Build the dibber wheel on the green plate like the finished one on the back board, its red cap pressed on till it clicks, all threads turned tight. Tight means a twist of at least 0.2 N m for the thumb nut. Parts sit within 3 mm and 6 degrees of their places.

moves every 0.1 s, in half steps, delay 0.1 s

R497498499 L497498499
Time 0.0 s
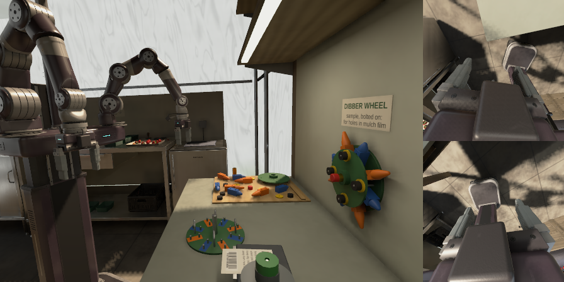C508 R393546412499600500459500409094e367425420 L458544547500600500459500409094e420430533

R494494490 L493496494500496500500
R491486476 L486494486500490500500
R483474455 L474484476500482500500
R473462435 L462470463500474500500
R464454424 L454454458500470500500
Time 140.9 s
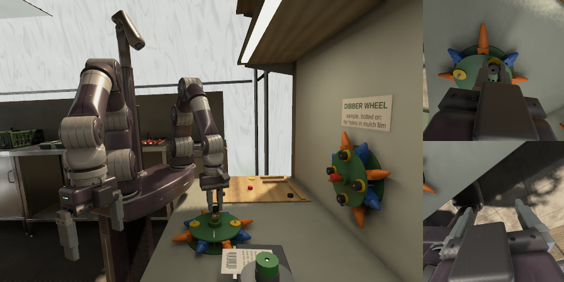C508 R436568353500600500458500409094e423471409 L501587425501600500597499523023e479478466

L500506502
hold
L500502502500528500500
L500502502500574500500
L500502502500606500500
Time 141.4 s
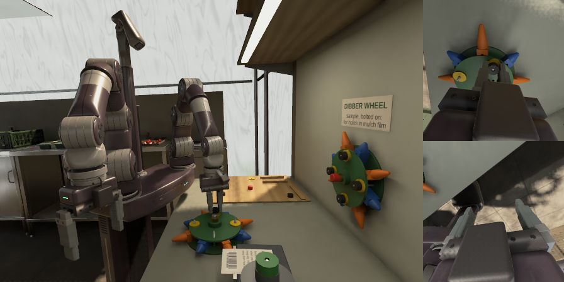C508 R436568353500600500458500409094e423471409 L501588425501600500599499515023e480479465

L500502502500616500500
L498502502500618502500
L498502502500616502500
L498502502500616500500
L498502502500618500500
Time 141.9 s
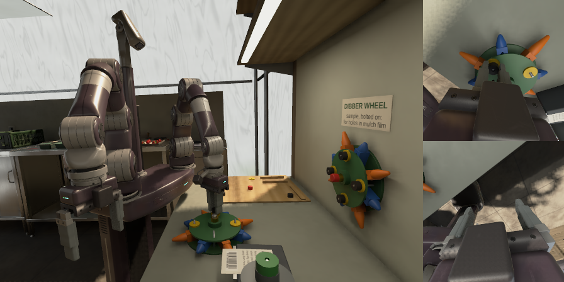C508 R436568353500600500458500409094e423471409 L501588425501600500562499421023e480479465

L498502502500618502500
L498502502502618500500
L498502504502618500500
L498502504500618502500
L498500504502616500500
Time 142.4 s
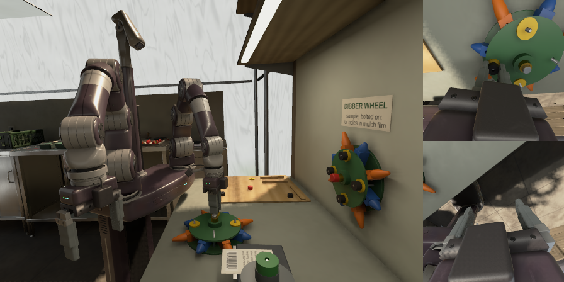C508 R436568353500600500458500409094e423471409 L501588425501600499456500410023e480479465

L498500504502616500500
L498500504502616500500
L498500504502616500500
L498500504502616500500
L500500504500616500500
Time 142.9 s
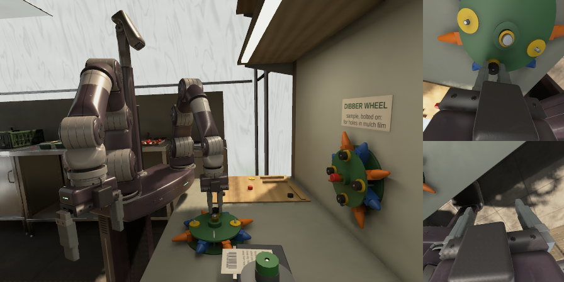C508 R436568353500600500458500409094e423471409 L501588425501600499400501500023e480479465

L500500504502618500500
L500500504502616500500
L500500504500616500500
L500500504500616500500
L500500504500616500500
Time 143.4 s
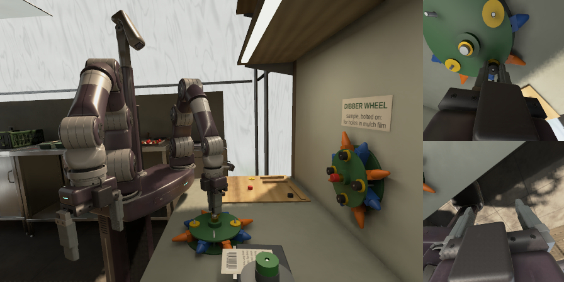C508 R436568353500600500458500409094e423471409 L501588425500600499456501590023e480479465

L500500504500616500500
L500500504500618500500
L500500502500616500500
L500500502500592500500
L500500502500552500500
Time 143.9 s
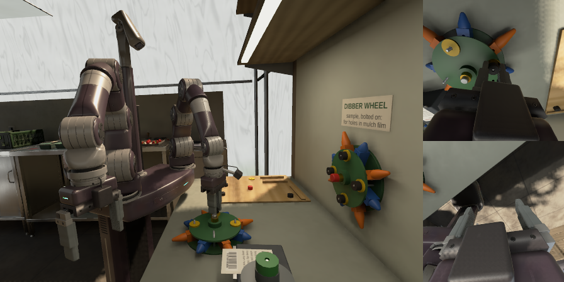C508 R436568353500600500458500409094e423471409 L501588425500600499552500586023e480479465

L500500502500520500500
hold
hold
L500500502500450500510
L500500502500402500509
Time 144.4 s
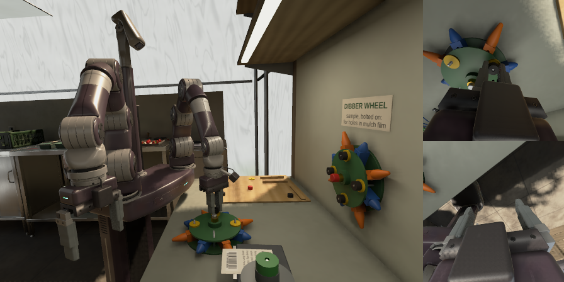C508 R436568353500600500458500409094e423471409 L501588425500600500578500563023e480479465

L500500502500386500500
L500498502500384500500
L500498502500384500500
L500500502500384500500
L500500502500384500500
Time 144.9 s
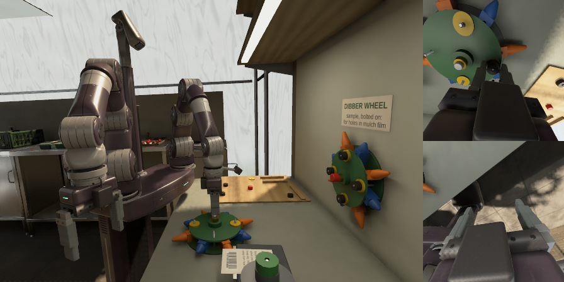C508 R436568353500600500458500409094e423471409 L501588425500600499486501599032e480479466

L500498502500384500500
L500498502500384500500
L500498502500384500500
L500498502500384500500
L498500502500384500500
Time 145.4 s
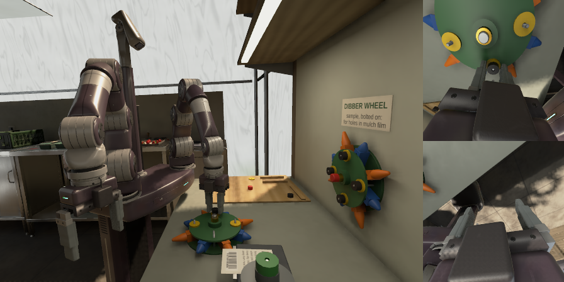C508 R436568353500600500458500409094e423471409 L501588425501600500405501531032e480479466

L498500502500384500500
L500498502500384500500
L500498502500384500500
L500498502500386500500
L500500502500384500500
